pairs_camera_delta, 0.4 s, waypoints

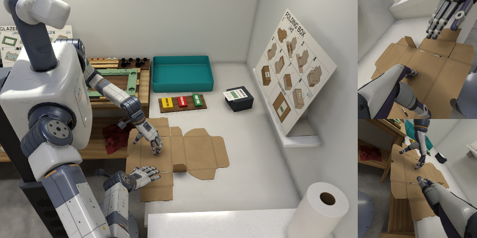R -163 286 1171, 2 70 71, 49 -62 61, 30, tips 56 104 75, 26 143 97, 5 154 102, -17 145 98, -40 121 87. L -156 134 1357, -18 72 67, -90 -40 19, 96, tips 15 12 123, 21 -102 125, 4 -107 125, -13 -107 122, -28 -104 102. Base. Camera 1854, 1 -73 -68

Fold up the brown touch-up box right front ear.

R: position x=-24 y=+15 z=-5 rotation rx=+2.1 ry=+2.5 rz=+0.8 grip=+1 thumb thumb_x=-1 thumb_y=+0 thumb_z=+0 index index_x=+0 index_y=+0 index_z=-1 middle middle_x=+0 middle_y=+0 middle_z=+0 ring ring_x=+0 ring_y=+0 ring_z=+0 little little_x=+0 little_y=+2 little_z=-3 | L: position x=-4 y=+6 z=+7 rotation rx=+0.5 ry=-1.6 rz=+1.6 thumb thumb_x=+0 thumb_y=+0 thumb_z=+0 index index_x=+0 index_y=-4 index_z=-1 middle middle_x=+0 middle_y=+0 middle_z=+2 | base forward=+0 left=-1 turn_left=+0.0
